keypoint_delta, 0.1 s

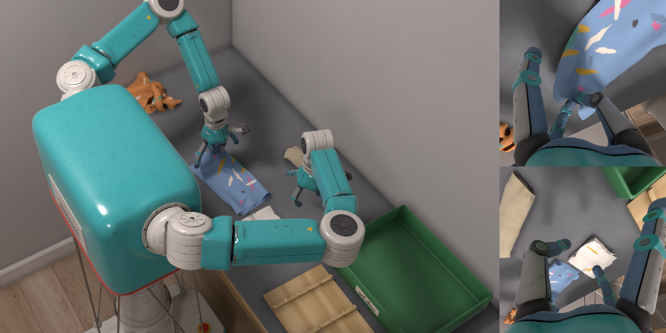R 184 1334 1038, -1 100 1, -83 -1 -56, 50, tips 0 -32 123, 96 0 109, 0 32 123, -95 0 110. L -73 1409 1262, 1 100 -1, 65 -1 -76, 0, tips 0 -8 119, 76 0 122, 0 -21 120, -75 0 122. Base. Camera 1484, 1 76 65, 100 -2 0

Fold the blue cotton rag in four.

R500500500504500502496500497t500500500i500500500m500500499r498500498 L495507504503501498503501498t500490493i500500500m500517492r500500500 B500500500
